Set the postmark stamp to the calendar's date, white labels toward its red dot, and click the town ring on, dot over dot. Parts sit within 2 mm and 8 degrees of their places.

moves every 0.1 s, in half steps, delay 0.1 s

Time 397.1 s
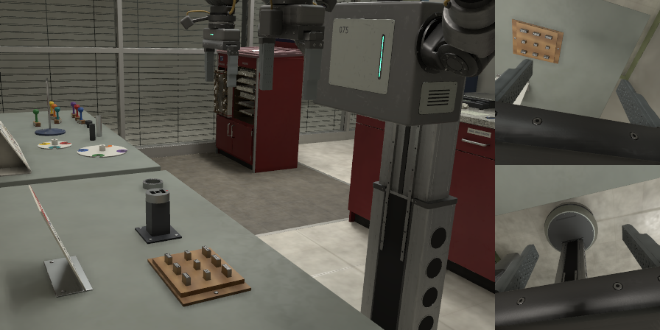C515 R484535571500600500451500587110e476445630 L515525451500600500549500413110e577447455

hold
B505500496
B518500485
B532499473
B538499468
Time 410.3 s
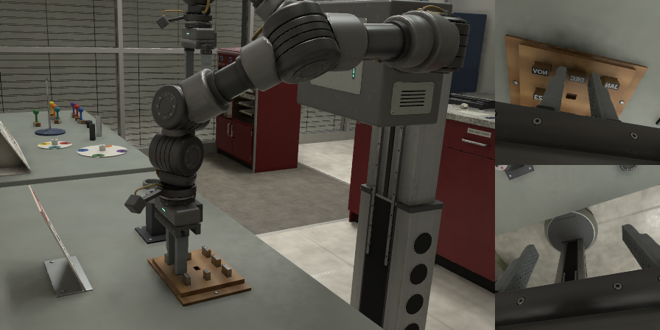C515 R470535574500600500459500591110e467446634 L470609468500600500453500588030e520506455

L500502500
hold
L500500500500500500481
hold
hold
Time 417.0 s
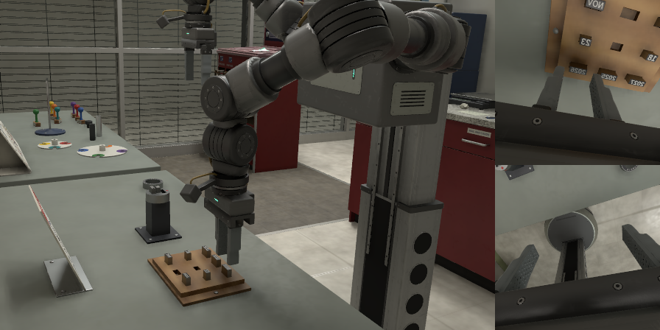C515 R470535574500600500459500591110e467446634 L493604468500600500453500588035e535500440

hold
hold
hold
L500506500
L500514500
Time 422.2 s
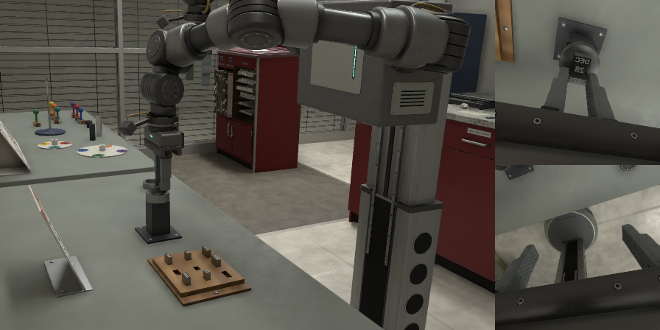C515 R470535574500600500459500591110e467446634 L455588523500600500453500588024e503496492

hold
hold
hold
L500502500500500500510
L500502500500500500509
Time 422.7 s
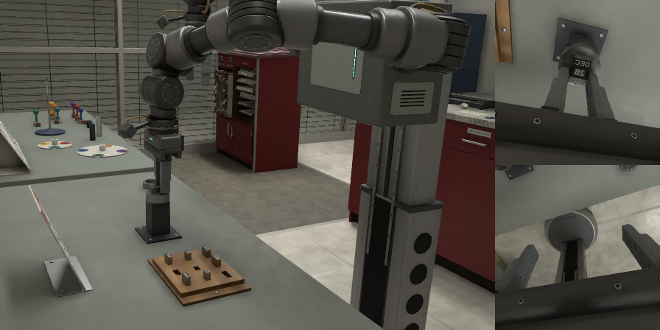C515 R470535574500600500459500591110e467446634 L455589523500600500453500588024e503496492

hold
hold
R497504502500504500482 L501492502
R493512507500512500500 L503478501
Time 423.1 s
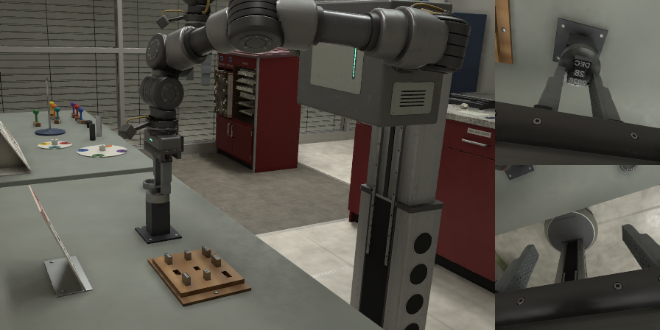C515 R470535574500600500459500591110e467446634 L455590523500600500453500588033e503496492

R481530519500524500466 L512462490
R469548532500538500500 L533448474
R456566543500550500500 L558448453e532448424
R450576547500556500500 L579460439
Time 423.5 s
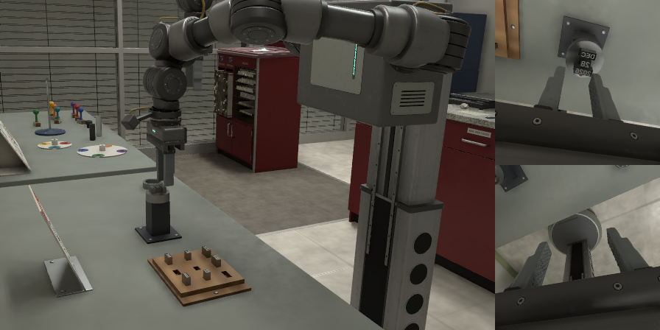C515 R465542578500600500477500597074e462452638 L459582520500600500453500588033e506489483

R446582552500562500500 L593472427
R446584552500564500500 L598478424
R445586555500564500500e474562541 L598480424
R445584555501564502500 L598482424
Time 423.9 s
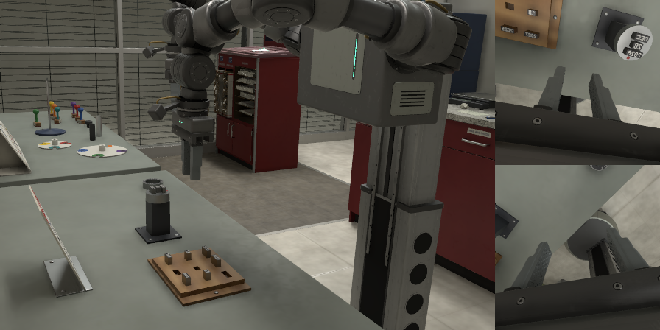C515 R454559588501600500519500598074e456465646 L477576506499600500453499588033e518483462

R445584555501564502500 L598482424
R447584554501564502500e479584545 L597482425
R449586550499562503500 L588484433
R454594547498564501500 L576486444e569484445
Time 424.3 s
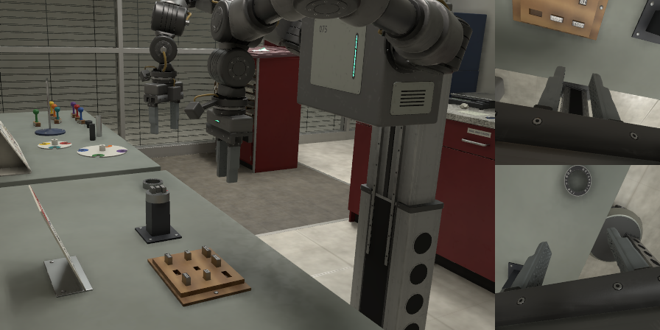C515 R443576599501600500560499580074e452481654 L496572491499600500452499588033e533480445

R460598538500560500500 L555490457
R471602529500554500500 L538494470
R482594516501542502500 L521496484
R491580508499530503500e493564497
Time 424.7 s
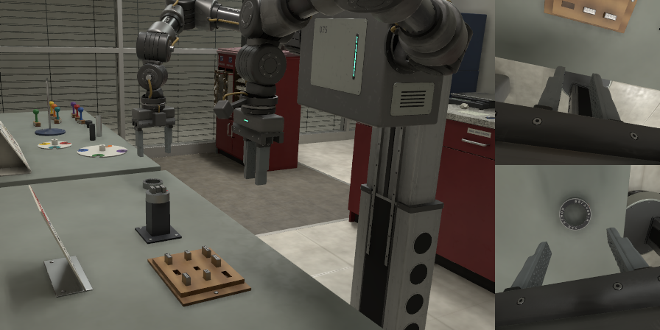C515 R436595606501600500586499551074e450495656 L506570484499600500453500588033e542479439

R496558501498516501500e497558502
R498538501e499540506
R500522500
hold
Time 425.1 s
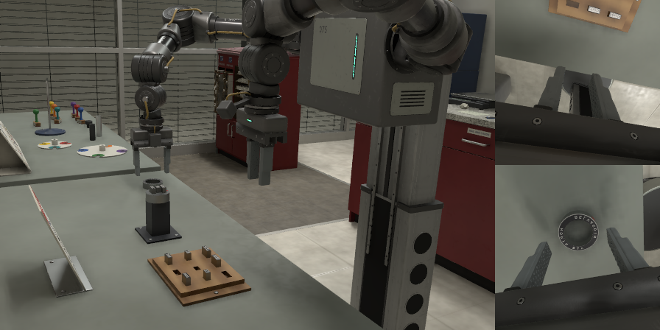C515 R435606607501600500591500541074e449503656 L507570483500600500453500588033e542478439

R502500499501500502500
hold
R500498500500500500500
R500500500
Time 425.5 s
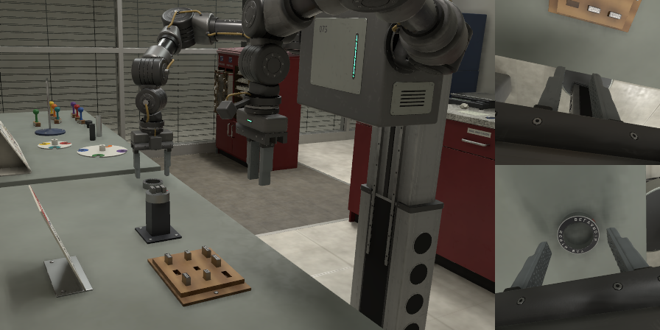C515 R435607607500600500591500541074e449503656 L507570483500600500452500588033e542478439

hold
R500508500
R502516499
R503528501
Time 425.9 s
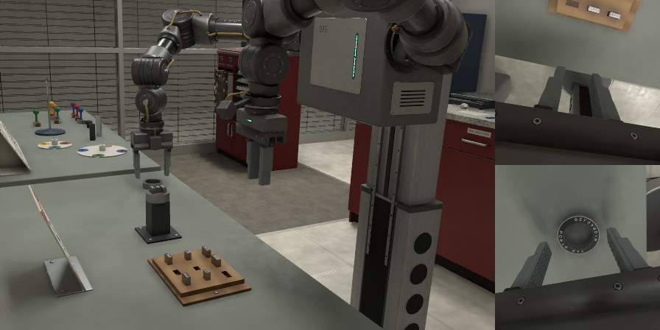C515 R435608607500600500591500541074e449504655 L507570483500600500452500588033e542478439

R503532501
R500528500
R500518500
R500508500
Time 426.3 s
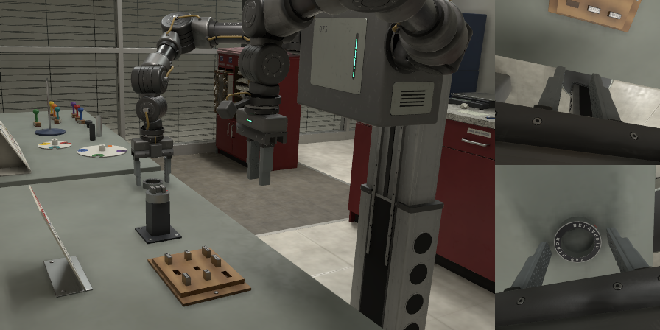C515 R436613607500600500591500541074e449507654 L507570483500600500452500588033e542478439

R500502500
hold
R500500500500500500472
hold
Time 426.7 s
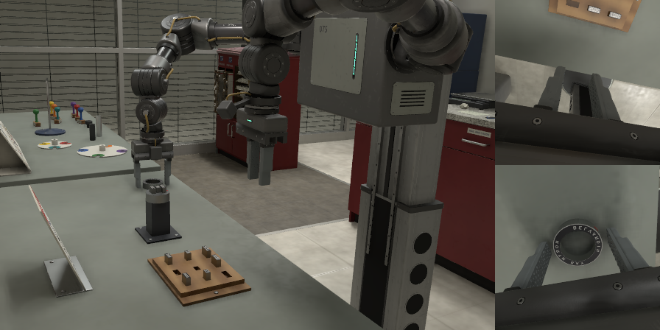C515 R436614607500600500591500541072e449508654 L507570483500600500452500588033e542478439

hold
hold
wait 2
R500492500
R500480500
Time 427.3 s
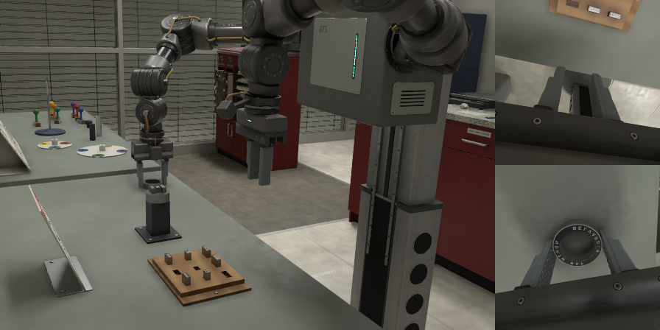C515 R436614607500600500591500541057e449508654 L507570483500600500452500588033e542478439

R501458494500502500500
R505432485500504500500
R509418463500506500500
R515422435500510500500
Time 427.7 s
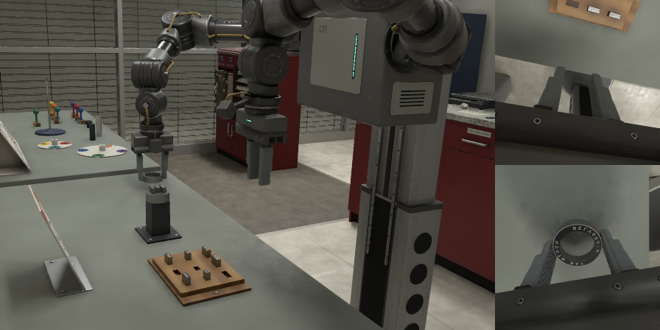C515 R436605605500600500592500540057e449501655 L507570483500600500452500588033e542478439

R519436409500514500500e489460424
R521456393502518499500
R522466388500518500500
R524474387500518500500
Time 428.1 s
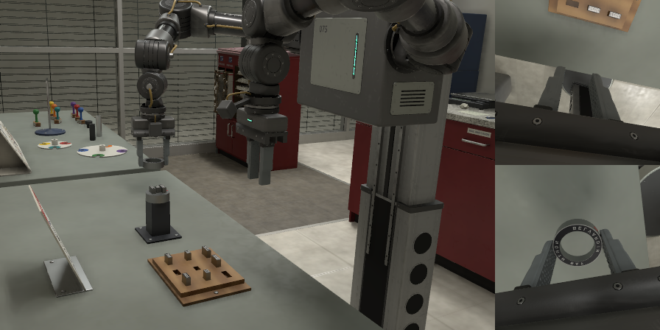C515 R440593587500600500595500530057e447495638 L507570483500600500452500588033e542478439

R522474388500518500500
R524474387500518500500
R524472387498518501500
R524474387498518501500
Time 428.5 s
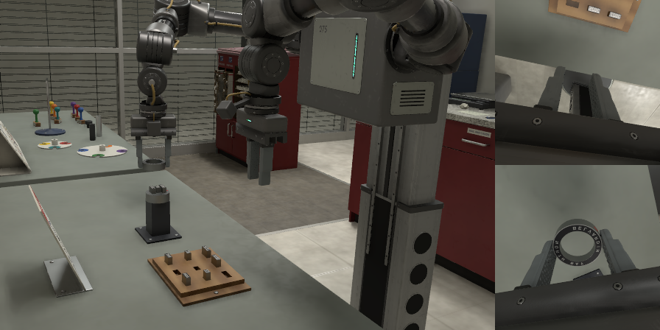C515 R444588565500600500598500518057e448494617 L507570483500600500453500588033e542478439

R523474385500520500500e529476390
R523476385500520500500e537474385
R522476388498518501500e542482392
R523482389498514501500e545498397
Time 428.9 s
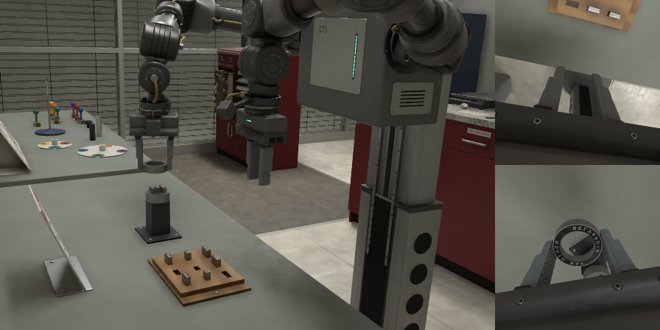C515 R449583542500600500600500505057e455491596 L507570483500600500452500588033e542478439

R522490405498512501500e546504406
R518500421500508500500
R509510449
R504516473498502501500
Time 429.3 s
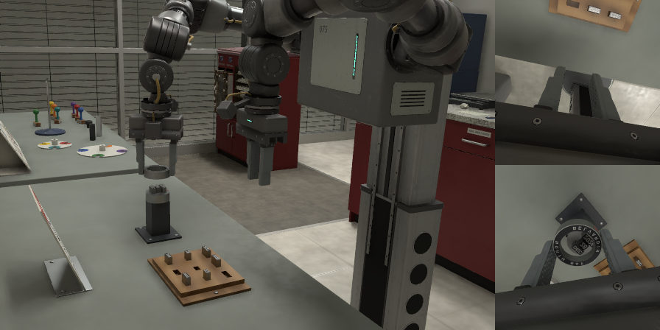C515 R453582524500600500600500497057e463492580 L507570483500600500452500588033e542478439

R500514493
R500508500
hold
hold
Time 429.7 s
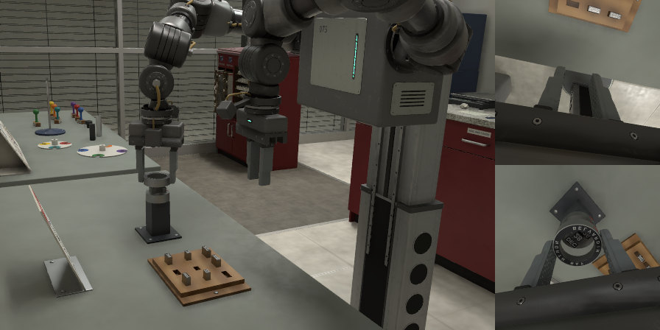C515 R453584522500600499600500496057e463494579 L507570483500600500453500588033e542478439

hold
R503504501
R504510502
R502516503
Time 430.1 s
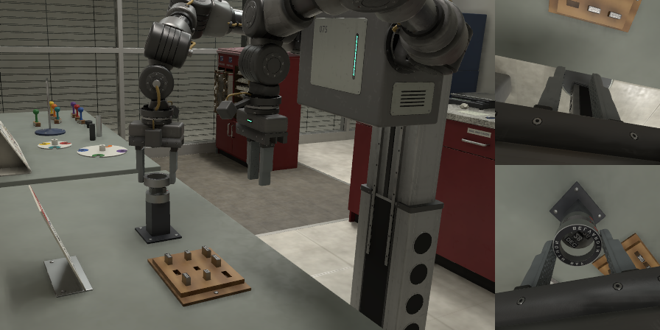C515 R453585521500600499600500497057e463494579 L507570483500600500452500588033e542478439

R501518502
R500518500
R502516499
R500514500
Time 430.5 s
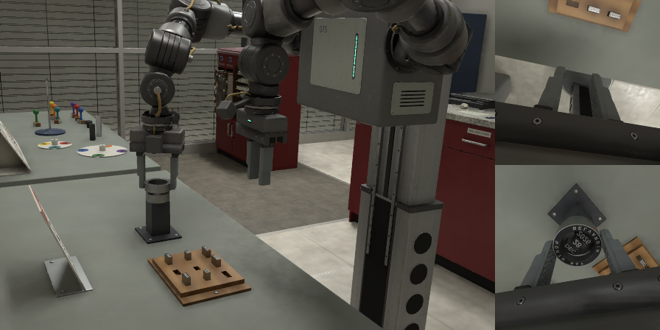C515 R453589522500600499600500497057e463497578 L507570483500600500452500588033e542478439

R500514500
R500512500
R500514500
R500518500
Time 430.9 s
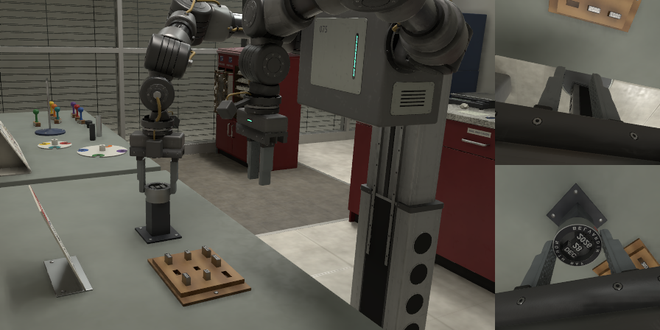C515 R453590522500600499600500496057e463498578 L507570483500600500452500588033e542478439

R498520501502500499500
hold
R498520501
hold
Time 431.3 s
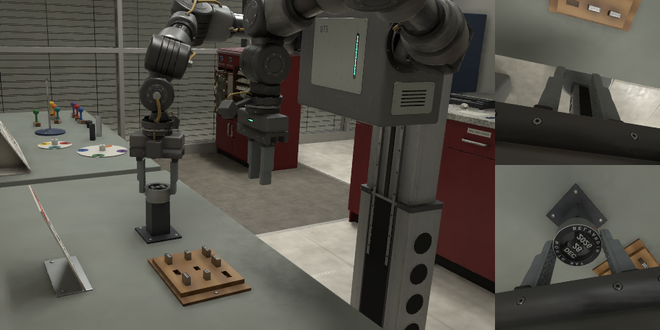C515 R453590522500600500600500496057e463498578 L507570484500600500453500588033e542479439

hold
R498510501
R498504501500500500511
R500502500
hold
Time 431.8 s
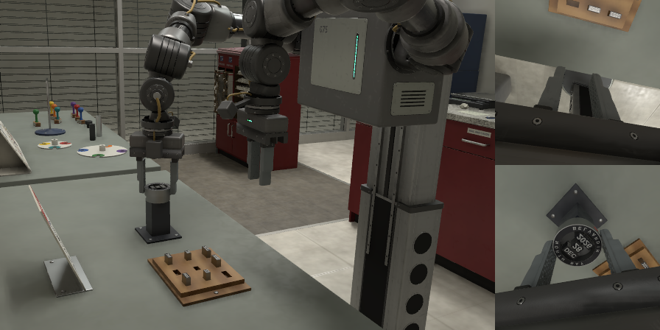C515 R453590522500600500600500496057e463498578 L507570483500600500452500588033e542479439

hold
R498498501
R499486503
R499470503500500500512
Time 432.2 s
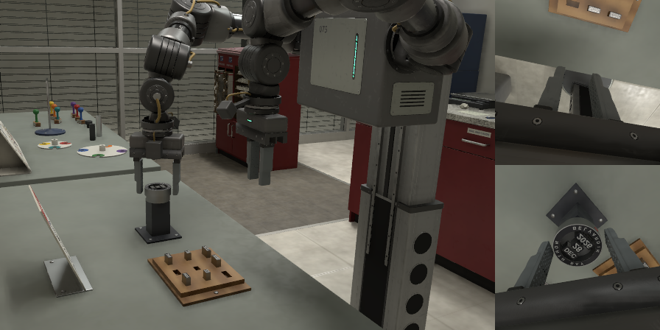C515 R453590522500600500600500496068e463498578 L507570483500600500452500588033e542478439

R502442503
R504420509
R506406532e492418539
R511410557e484414560
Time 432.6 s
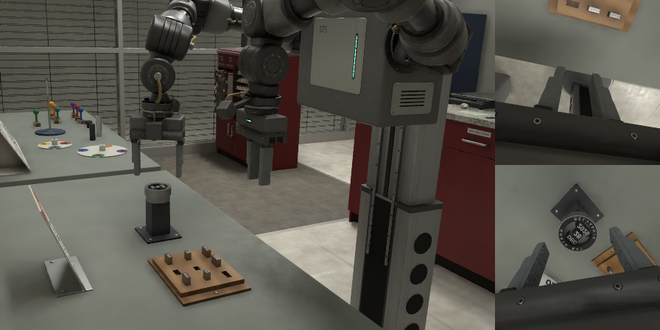C515 R454576524500600499600500496080e462487582 L507570483500600500452500588033e542478439

R516430583
R517456596
R514474591e476458585
R513484575e489460564
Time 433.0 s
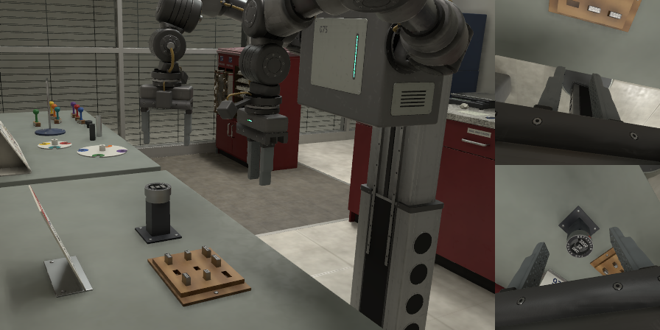C515 R457565541499600499600501496080e457475599 L507570483500600500452500588033e542478439

R511490550
R508494531
R503496515
hold
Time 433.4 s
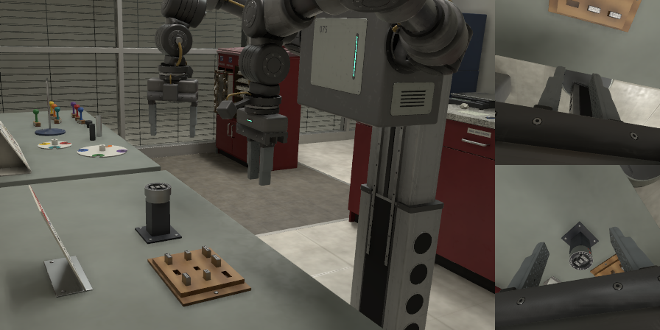C515 R458564548500600499600500496080e456472606 L507570483500600500452500588033e542479439

hold
hold
hold
hold
hold
